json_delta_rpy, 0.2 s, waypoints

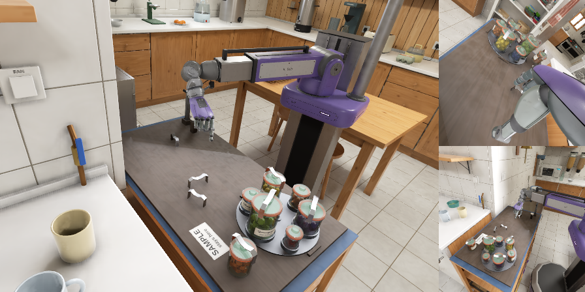R 584 -188 144, 0 1 -100, 34 94 1, 59, tips 15 -6 122, 16 100 119, 6 36 87, -8 32 79, -18 33 70. Base. Camera 1294 390 674, -69 -48 -54, -63 77 11

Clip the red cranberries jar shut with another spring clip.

{"arm": {"position": {"x": 0.4, "y": -57.0, "z": -6.7}, "rotation": {"roll": -0.4, "pitch": 0.2, "yaw": 0.2}, "grip": 0.63, "thumb": {"thumb_x": -0.2, "thumb_y": 0.1, "thumb_z": 0.0}, "middle": {"middle_x": 0.3, "middle_y": -0.1, "middle_z": -0.2}, "ring": {"ring_x": 0.0, "ring_y": -0.1, "ring_z": -0.3}, "little": {"little_x": 0.3, "little_y": 0.2, "little_z": 0.5}}}
